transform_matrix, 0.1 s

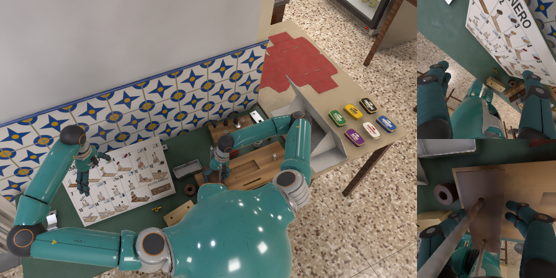R 329 -110 71, -5 23 -97, 0 -97 -23, 68, tips 0 -43 145, 12 42 147, -12 42 147. L 390 334 343, 0 1 -100, 68 -74 0, 126, tips 0 75 145, 12 -74 147, -12 -74 147. Base. Camera -273 183 1336, 52 -23 -82, -41 -91 -1
right matrix: 0.999 0.002 -0.051 0.329 0.013 -0.974 0.226 -0.110 -0.049 -0.227 -0.973 0.071; gripper: 0.068; thumb: 0.000 -0.043 0.145; index: 0.012 0.042 0.147; middle: -0.012 0.042 0.147
left matrix: 0.735 0.678 0.001 0.390 0.678 -0.735 0.006 0.334 0.004 -0.004 -1.000 0.343; gripper: 0.126; thumb: 0.000 0.075 0.145; index: 0.012 -0.074 0.147; middle: -0.012 -0.074 0.147
base: 0.000 0.000 0.000

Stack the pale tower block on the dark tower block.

right matrix: 0.999 0.002 -0.051 0.329 0.013 -0.974 0.226 -0.111 -0.049 -0.227 -0.973 0.077; thumb: 0.000 -0.044 0.145
left matrix: 0.726 0.688 -0.004 0.387 0.688 -0.726 0.007 0.330 0.002 -0.008 -1.000 0.341; thumb: 0.000 0.071 0.145; index: 0.012 -0.070 0.147; middle: -0.012 -0.070 0.147
